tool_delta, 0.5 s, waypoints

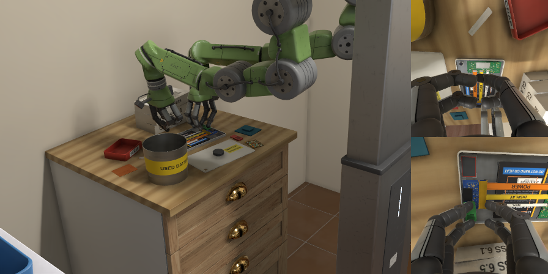R -56 707 1664, -6 100 -5, -73 -7 -68, 19, tips 18 -17 146, 18 17 147, -18 17 146, -18 -17 147. L -163 657 1528, 11 99 9, -64 0 77, 0, tips 0 0 147, 18 -11 108, -18 -11 108, -18 11 108. Base. Camera 1628, -2 41 91, 100 6 0

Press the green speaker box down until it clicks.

R500499507500500507500t501501500i500500500m500500500r500499500 L500500500t500500500i500499501m500500501r500500500 B500500500
